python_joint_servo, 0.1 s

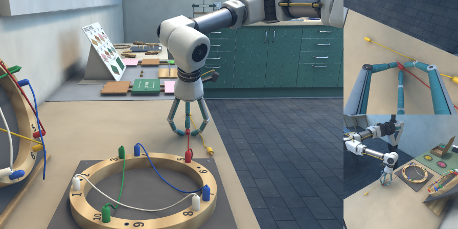R joints 107 77 -110 113 -112 95 130, 436 -470 775, -2 -42 -91, 4 91 -42, 22, tips 0 -18 199, 15 9 199, -15 9 199. Torso joints 243. Base. Camera 506 465 1145, -2 -95 -32, -100 3 0
arm.servo_j([1.860, 1.341, -1.920, 1.969, -1.959, 1.650, 2.268])
arm.gripper.move(0.022)
arm.move_thumb(0.000, -0.018, 0.199)
arm.move_index(0.015, 0.009, 0.199)
arm.move_middle(-0.015, 0.009, 0.199)
torso.move(0.243)
base.move(0.000, 0.000, 0.000)

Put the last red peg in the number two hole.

arm.servo_j([1.858, 1.345, -1.921, 1.965, -1.962, 1.645, 2.262])
arm.gripper.move(0.023)
arm.move_thumb(0.000, -0.018, 0.200)
